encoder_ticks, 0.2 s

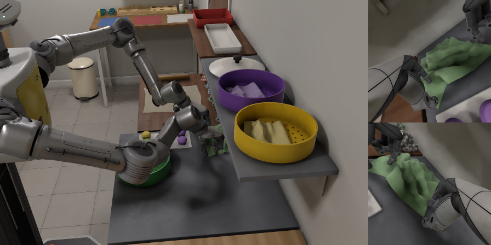R joints 66 10 -76 69 35 -59 63, 715 139 26, -1 0 -100, 93 36 -1, 18, tips 15 27 134, 16 74 135, 7 47 81, -11 43 71. L joints 75 63 -117 97 15 -34 111, 696 322 18, 6 0 -100, -100 -3 -6, 23, tips 14 -23 134, 16 -76 135, 7 -47 81, -11 -44 71. Torso joints 735. Base. Camera 524 -1027 919, 6 84 -54, 100 -9 -3
2799,2160,1178,2835,2441,1376,2765,18,15,27,134,16,74,135,7,47,81,-11,43,71,2901,2763,721,3157,2223,1663,3309,23,14,-23,134,16,-76,135,7,-47,81,-11,-44,71,735,0,0,2048

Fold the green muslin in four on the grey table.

2799,2143,1179,2805,2429,1379,2779,20,14,26,134,16,76,135,7,47,81,-11,43,72,2917,2749,704,3156,2273,1649,3299,16,15,-30,133,17,-69,134,7,-47,79,-11,-44,69,735,0,0,2048
